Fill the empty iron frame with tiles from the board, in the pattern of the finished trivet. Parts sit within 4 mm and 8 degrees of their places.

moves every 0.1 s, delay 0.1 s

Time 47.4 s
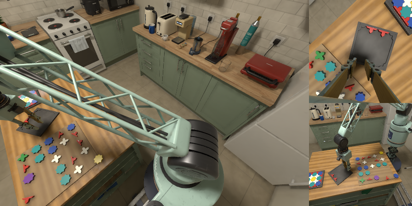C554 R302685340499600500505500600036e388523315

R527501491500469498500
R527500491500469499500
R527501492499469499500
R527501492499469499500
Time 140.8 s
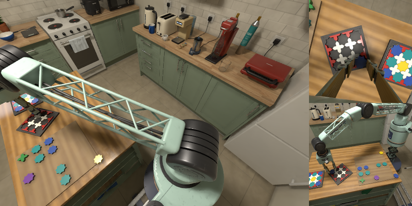C554 R274689372501600500419501559051e378567333

R499505500
R500502500
hold
R500500500
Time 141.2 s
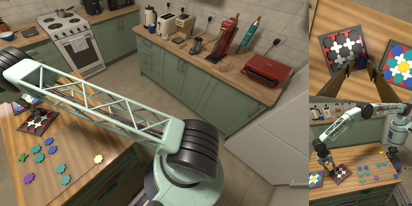C554 R274690372500600500419500559051e378567333

hold
hold
hold
R499501500500500499500
R499502500
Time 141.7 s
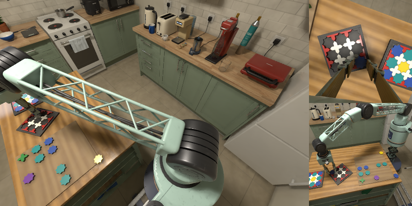C554 R274690372500600500419500559051e378567333

R500504500
R500504500
R500504500
R500505500
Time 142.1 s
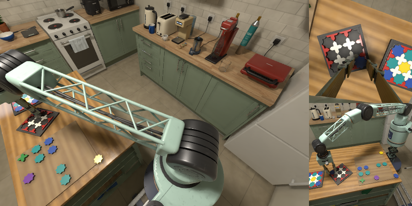C554 R274691372501600500419501559051e378570333

R500504500
hold
hold
hold
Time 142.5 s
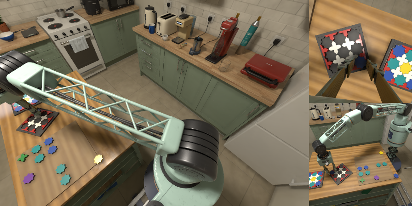C554 R274693372501600500419501559051e378571333

hold
R500500500500500500510
R500500500500500500506
hold
